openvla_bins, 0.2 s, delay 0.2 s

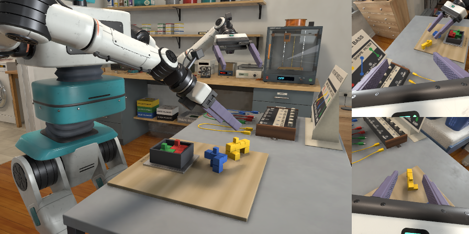R 147 12 786, 70 54 46, 39 25 -89, 70. L 244 -196 1027, 15 75 -64, -99 9 -13, 128. Base. Camera 336, 1 -96 -27

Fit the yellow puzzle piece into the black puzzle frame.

134 133 130 128 116 123 139 128 128 128 128 128 128 255 128 128 128
